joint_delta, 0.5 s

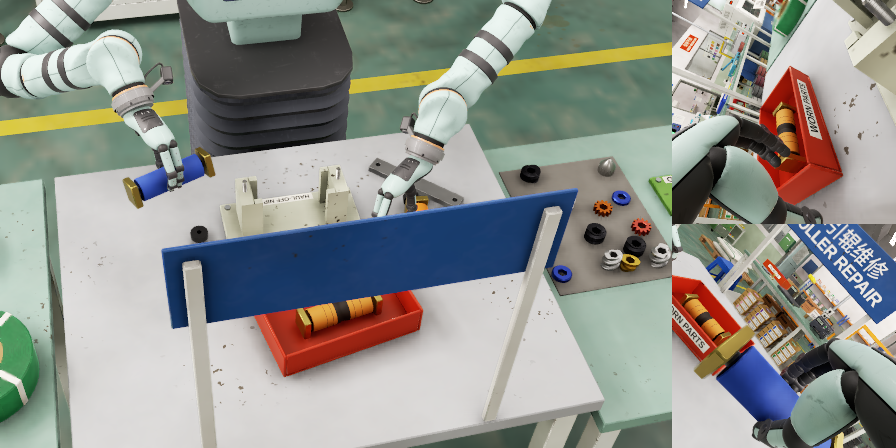R joints 25 55 -6 133 69 -87 55, 477 -235 181, 30 10 -95, 90 31 31, 31, tips 13 17 104, 17 59 105, 4 60 106. L joints 98 60 -108 104 54 -19 40, 556 122 90, 29 2 -96, -50 86 -13, 54, tips 13 -6 105, 18 -73 105, 3 -73 105. Torso joints 242. Base. Camera 1574 -274 1263, -65 19 -74, 22 97 5

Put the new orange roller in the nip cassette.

R500500499500500500500485t502524493i500485495m500493498 L703457172502462829312501t500500500i500500500 B500500500
